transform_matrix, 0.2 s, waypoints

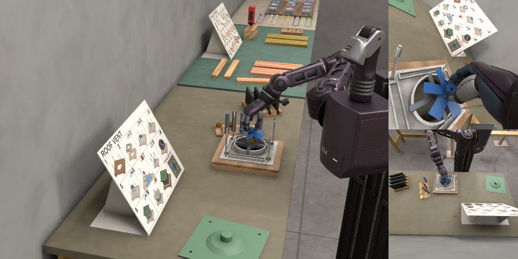R 185 -440 127, 4 -3 -100, 100 5 3, 17, tips 13 24 105, 19 53 107, 3 54 107, -8 34 56, -18 33 50. Base. Camera 920 1179 951, -27 -86 -43, -96 29 2
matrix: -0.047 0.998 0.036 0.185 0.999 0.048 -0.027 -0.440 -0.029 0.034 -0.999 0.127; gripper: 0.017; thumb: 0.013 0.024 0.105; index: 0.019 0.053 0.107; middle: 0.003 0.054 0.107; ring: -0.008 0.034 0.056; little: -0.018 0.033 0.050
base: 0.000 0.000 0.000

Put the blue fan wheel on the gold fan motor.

matrix: -0.047 0.998 0.032 0.185 0.998 0.048 -0.029 -0.440 -0.030 0.031 -0.999 0.116; gripper: 0.002; thumb: 0.013 0.046 0.099; index: 0.018 0.043 0.103; middle: 0.003 0.045 0.104
